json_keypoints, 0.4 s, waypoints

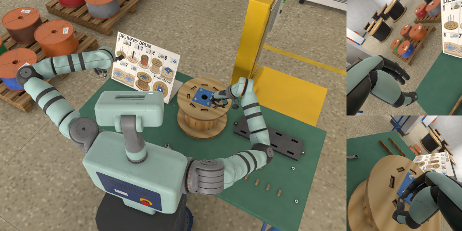R 487 -176 229, -1 0 -100, 17 98 -1, 5, tips 15 26 90, 15 49 92, 6 36 58. L 398 376 348, 0 0 -100, -41 -91 0, 27, tips 13 -20 104, 18 -59 105, 3 -59 105. Base. Camera -332 -259 1289, 54 21 -82, 34 -94 -1
{"right": {"points": [487.9, -175.5, 349.3, 484.9, -188.2, 229.4, 489.2, -163.9, 229.3], "thumb": [14.7, 25.7, 90.2], "index": [15.2, 49.5, 91.9], "middle": [5.5, 36.3, 57.9]}, "left": {"points": [397.7, 376.3, 468.3, 388.6, 355.0, 348.3, 407.6, 397.5, 348.3], "thumb": [12.6, -20.0, 104.0], "index": [17.8, -58.9, 105.1], "middle": [3.3, -59.3, 105.1]}, "base": [0.0, 0.0, 0.000]}

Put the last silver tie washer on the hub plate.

{"right": {"points": [508.2, -141.9, 341.4, 505.9, -152.8, 221.5, 509.6, -131.8, 221.4], "thumb": [14.8, 27.8, 89.3], "index": [16.0, 47.0, 90.1], "middle": [5.5, 36.3, 58.5]}, "left": {"points": [397.7, 376.3, 468.3, 388.6, 354.8, 348.4, 407.6, 397.3, 348.3], "thumb": [12.7, -19.9, 104.0], "middle": [3.4, -58.8, 105.1]}, "base": [0.0, -0.1, 0.000]}
